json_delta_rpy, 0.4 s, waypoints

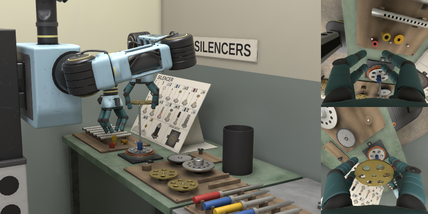R 393 46 214, 8 13 -99, -84 54 0, 66, tips 19 -43 132, 19 39 133, -19 51 132, -19 -53 132. L 378 251 82, 1 -14 -99, 99 17 -1, 32, tips 19 24 131, 19 -25 131, -19 -24 131, -19 24 131. Base. Camera -359 -1374 502, 50 85 -18, 86 -51 0

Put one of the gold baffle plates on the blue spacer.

{"right": {"position": {"x": 18.7, "y": 51.6, "z": 8.9}, "rotation": {"roll": 0.9, "pitch": -0.4, "yaw": -1.4}, "thumb": {"thumb_x": 0.0, "thumb_y": 0.2, "thumb_z": 0.0}, "index": {"index_x": 0.0, "index_y": 0.5, "index_z": 0.5}, "middle": {"middle_x": 0.0, "middle_y": -13.0, "middle_z": 1.1}, "ring": {"ring_x": 0.0, "ring_y": 12.8, "ring_z": 1.5}}, "left": {"position": {"x": 0.1, "y": -0.2, "z": 0.0}, "rotation": {"roll": 0.1, "pitch": -0.1, "yaw": 0.0}, "thumb": {"thumb_x": 0.0, "thumb_y": 0.5, "thumb_z": 0.0}, "index": {"index_x": 0.0, "index_y": 0.0, "index_z": -0.1}, "middle": {"middle_x": 0.0, "middle_y": 0.3, "middle_z": -0.1}, "ring": {"ring_x": 0.0, "ring_y": -0.3, "ring_z": -0.1}}}
